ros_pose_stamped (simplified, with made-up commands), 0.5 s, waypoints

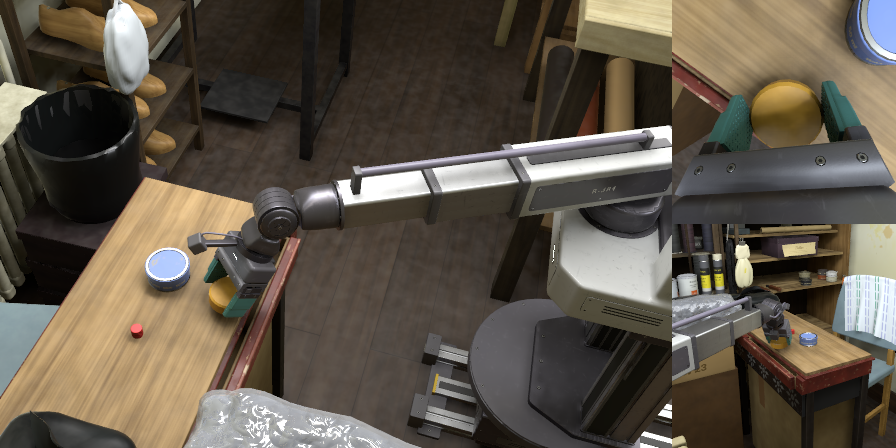R 697 386 770, 37 37 -85, 71 -71 0, 71. Base. Camera 378 1075 1796, 13 -66 -74, -96 -26 6
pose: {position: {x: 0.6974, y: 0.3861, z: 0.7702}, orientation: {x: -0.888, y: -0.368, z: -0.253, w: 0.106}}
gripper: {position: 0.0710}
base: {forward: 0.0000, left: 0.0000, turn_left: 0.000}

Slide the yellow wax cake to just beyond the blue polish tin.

pose: {position: {x: 0.7857, y: 0.2641, z: 0.7701}, orientation: {x: -0.906, y: -0.325, z: -0.257, w: 0.090}}
gripper: {position: 0.0652}
base: {forward: -0.0001, left: 0.0000, turn_left: 0.000}
